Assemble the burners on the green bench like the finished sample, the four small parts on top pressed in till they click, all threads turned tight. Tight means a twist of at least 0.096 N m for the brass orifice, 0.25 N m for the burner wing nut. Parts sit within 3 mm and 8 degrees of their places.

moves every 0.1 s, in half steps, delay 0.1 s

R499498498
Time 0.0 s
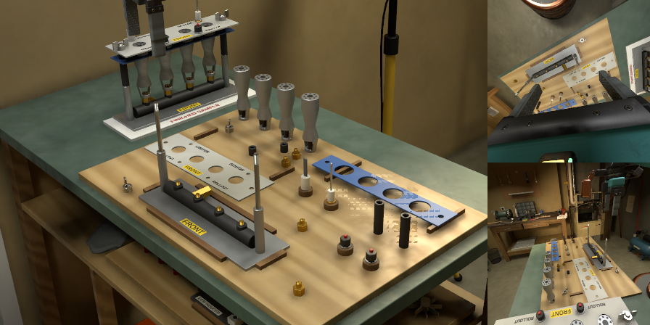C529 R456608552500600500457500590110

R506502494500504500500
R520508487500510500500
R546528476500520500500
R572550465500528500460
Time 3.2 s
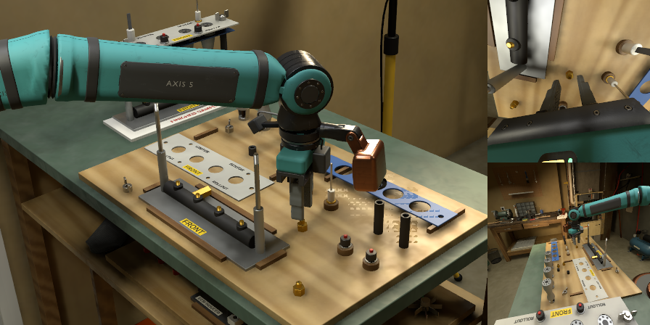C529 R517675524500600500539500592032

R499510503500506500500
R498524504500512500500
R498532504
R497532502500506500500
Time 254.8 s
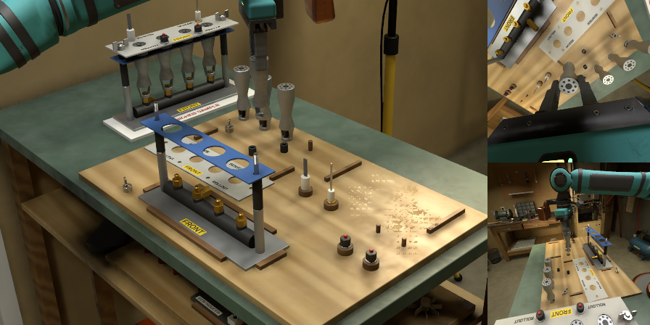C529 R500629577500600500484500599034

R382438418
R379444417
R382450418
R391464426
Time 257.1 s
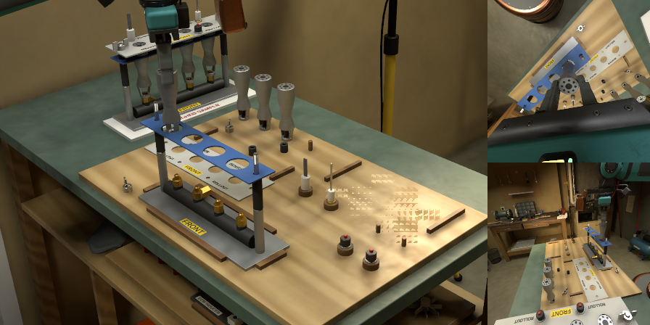C529 R463624551500600500484500599034

R497590499
R498582497
R498562497
R498540497
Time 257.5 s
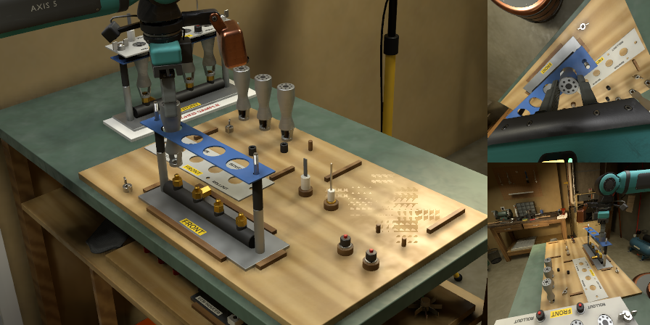C529 R463640551500600500483500599034

R497520499
hold
hold
R500500500500500500515
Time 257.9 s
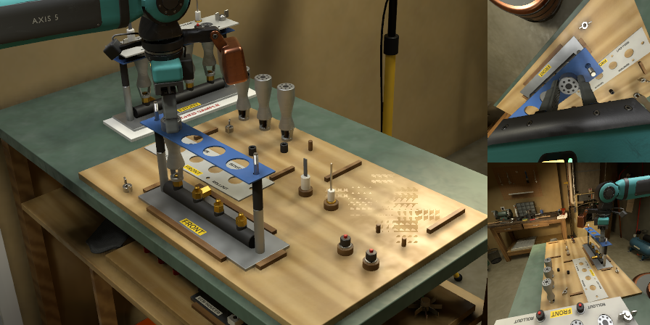C529 R463646551500600500484500599034

hold
hold
hold
R496492498
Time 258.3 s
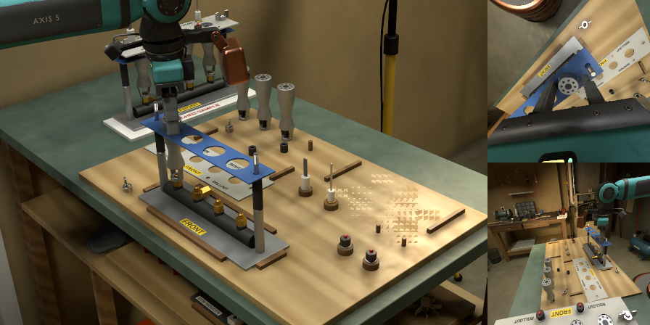C529 R463646551500600499484500599049

R497476499
R502456503
R523448526500494500500
R547454551500486500503
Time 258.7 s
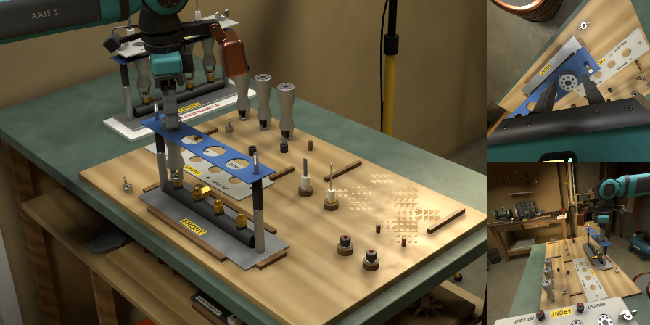C529 R463642552500600500483500599049

R575470581500478500500
R592484601500472500500
R602496613500470500500
R606506616500470500500
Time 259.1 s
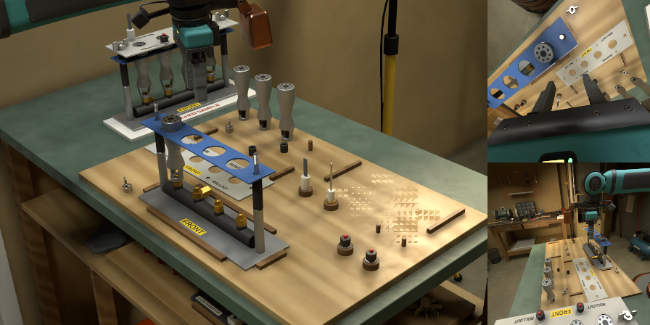C529 R476636566500600499470501595052

R606514616502470499500
R605520614502470499500
R602524613502470499500
R602532613500470500500
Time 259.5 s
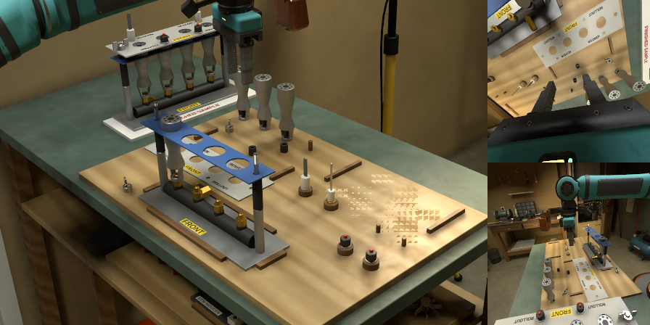C529 R493638584500600499455501589052

R597540605500472500500
R587546592500476500500
R562544567502482499500
R538538543502488499500
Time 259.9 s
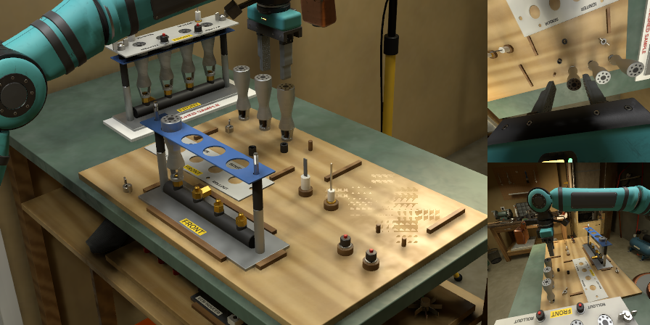C529 R512646605500600499439501579052

R516524518
R505510504
hold
hold
